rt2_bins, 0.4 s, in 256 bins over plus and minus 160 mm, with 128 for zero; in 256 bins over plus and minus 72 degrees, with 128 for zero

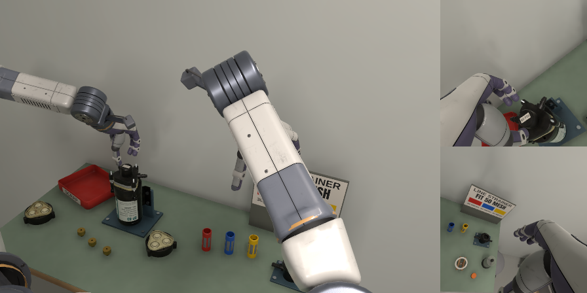R 513 -216 474, 0 0 -100, 100 0 0, 96, tips 15 -12 123, 21 106 124, 4 106 125, -13 107 122, -28 104 102. L 577 271 246, -1 0 -100, -96 -29 1, 46, tips 15 -16 124, 24 -77 125, 6 -77 126, -10 -41 66, -21 -39 59. Camera 13 -544 875, 66 55 -52, 67 -74 6

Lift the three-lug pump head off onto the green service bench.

0 128 128 128 128 128 128 0 128 128 128 128 128 128 128 128 128 128 128 128 128 128 128 128 128 106 129 127 128 133 128 128 128 128 128 128 128 128 128 128 128 128 128 128 128
